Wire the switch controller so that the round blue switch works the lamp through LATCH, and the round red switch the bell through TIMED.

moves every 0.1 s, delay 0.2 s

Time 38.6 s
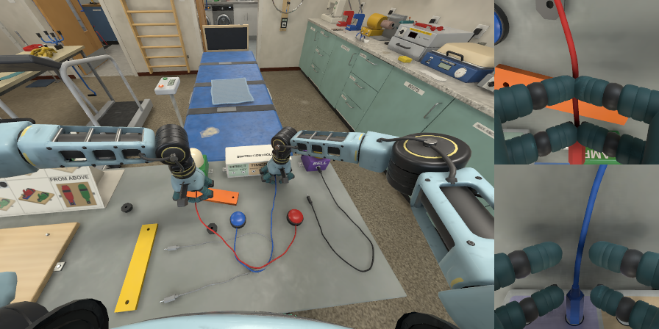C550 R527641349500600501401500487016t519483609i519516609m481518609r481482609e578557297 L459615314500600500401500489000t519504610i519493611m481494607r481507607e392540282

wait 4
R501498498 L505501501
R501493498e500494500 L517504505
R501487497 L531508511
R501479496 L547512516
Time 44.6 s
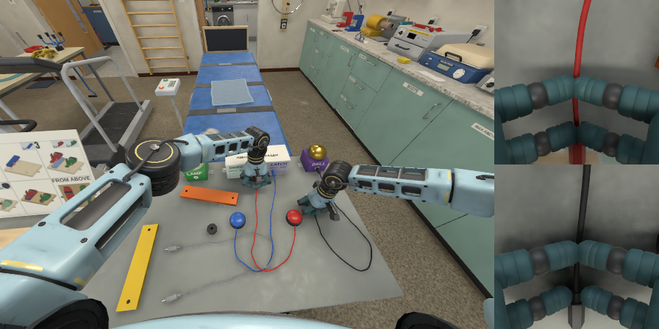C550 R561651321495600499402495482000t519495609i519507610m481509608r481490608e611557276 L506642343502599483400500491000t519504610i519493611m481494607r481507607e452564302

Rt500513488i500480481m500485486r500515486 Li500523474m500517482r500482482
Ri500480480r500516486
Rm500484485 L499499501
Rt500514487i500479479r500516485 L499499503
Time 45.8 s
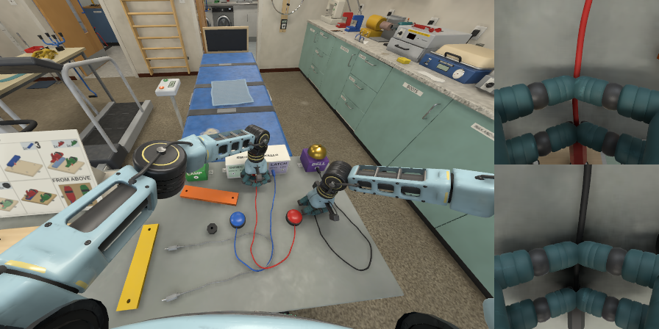C550 R560651321495600499402495482000t519495609i519507609m481506606r481493606e611557277 L507642345502599483400500491000t519504610i519494611m481494607r481507608e455565302

hold
hold
L496499507
L495499508
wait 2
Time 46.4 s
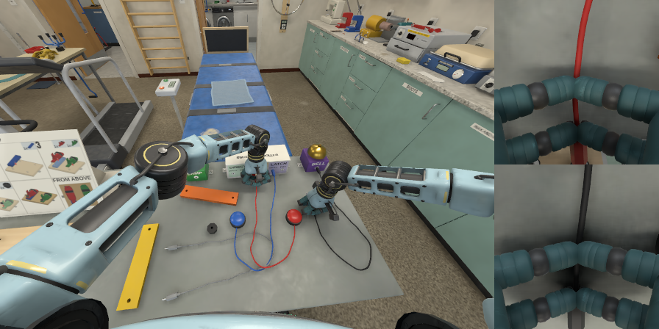C550 R560651322495600499402495482000t519495609i519507609m481506606r481493606e610557277 L507642346502599483400500491000t519504610i519494611m481494608r481507608e456566302

Lm500518481
hold
hold
L498499502
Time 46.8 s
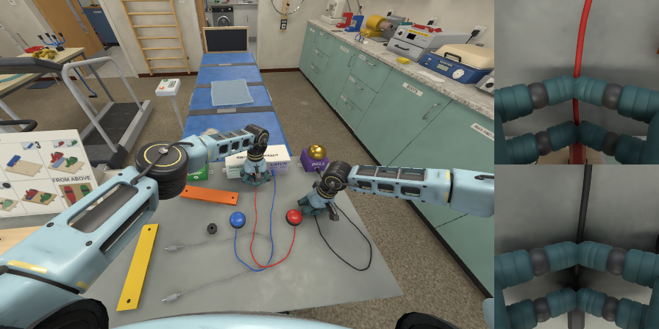C550 R560651321495600499402495482000t519495609i519507609m481506606r481493606e611557277 L506642346502599483400500491000t519504610i519494611m481494608r481507608e456566301

L498499500m500517481
Lt500490489i500517482m500512487r500488487
Lt500502496i500503493m500500497r500499496
Lt500512499i500491498m500490501r500509501
Lt500513500i500488499m500488502r500511502
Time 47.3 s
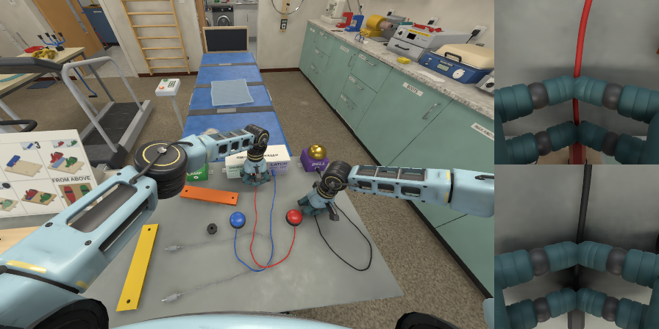C550 R560651321495600499402495482000t519495609i519507609m481506606r481493606e611557276 L506642346502599483400500491000t519504610i519494611m481494608r481507608e455565301

Li500489501m500487502r500512502
Lt500504500i500494501m500494501r500506501
Lt500501500m500498500r500502500
Lm500501500
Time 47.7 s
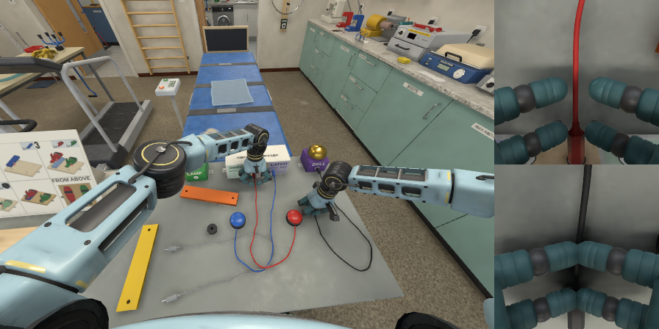C550 R561651321495600499402495482000t519495609i519507609m481506606r481493606e611557276 L506642346502599483400500491016t519516609i519485609m481484609r481516609e455565301

Lr500499500
hold
R500499499
R500497499
R500493499
R499489499t500513488i500479480m500484485r500516485 L499498498
R499484499t500511490i500482484m500487489r500513489 L499494497
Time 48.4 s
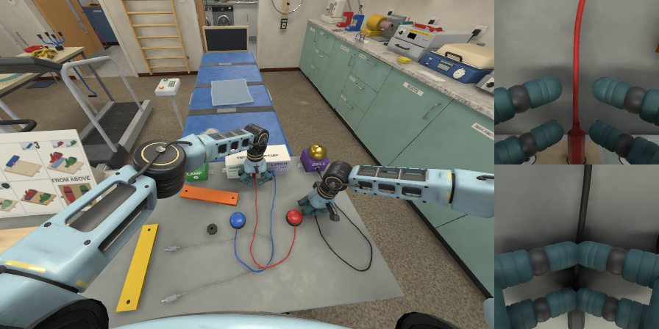C550 R561651321495600499402495482000t519495609i519507609m481506606r481493606e611557275 L506642346502599483400500491018t519517609i519483609m481483609r481517609e455565301

R498481499t500509493i500486489m500491493r500509493 L499489496
R492474500t500507495i500488491m500493495r500508495 L499481495
R484468502t500507494 L497475493t500506500i500494500m500494500r500506500
R472464507t500508494m500492494 L486475489t500513505i500487505m500487505r500513505
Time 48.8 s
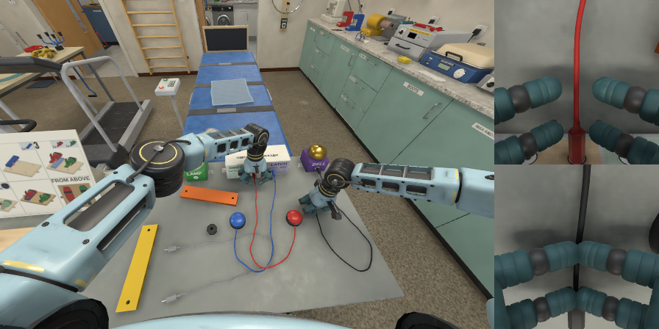C550 R561647320495600499402495482000t519495609i519507609m481506607r481493607e612555274 L506640345502599483400500491018t519517609i519483609m481483609r481517609e454564301

R460467511500501499500 L473478484501501500500
R447476516500502498500e465488536 L457480478502502500500
R438486519500503498500e455491542 L445479473502502500500m500496502r500504502
R432493522500504497500t500509492i500485488m500490491r500511491 L439478470503502500500i500498501
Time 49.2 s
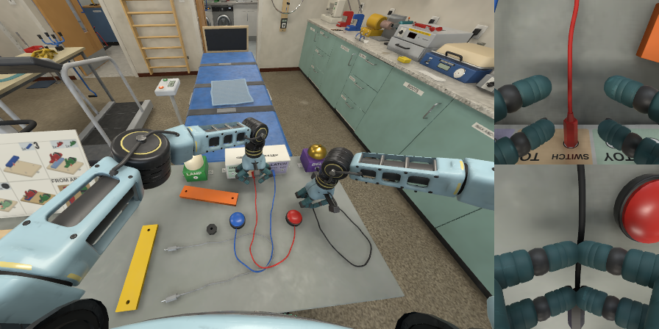C550 R554637322495600499402495482000t519495609i519507610m481506607r481493608e610552276 L503633343502599484400500491037t519528613i519474612m481474612r481526612e446559303

R432497522500504498500t500511490i500483485m500488489r500513489 L436477468502502500500
R438502520501504498500t500512489i500482483m500486487r500514487 L436477467502503500500
R449508517501503499500t500513488i500480481m500484485r500516485 L435477467502503501500
R465518514501502499500t500514486i500479478m500483482r500518482 L435477467502502501500
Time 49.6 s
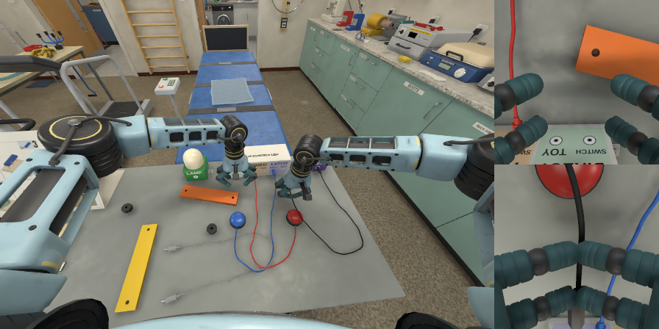C550 R535633329499600499401498486000t519495609i519507610m481506607r481493608e595549289 L487626335502599488400501493044t519530614i519470614m481470614r481530614e424550301

R480526511t500515485i500478476m500482481r500518481 L436477468503502501500
R491525510 L436477468503502501500e441488456
R496520510 L437477468503503501500
R499511508 L436477468502503501500
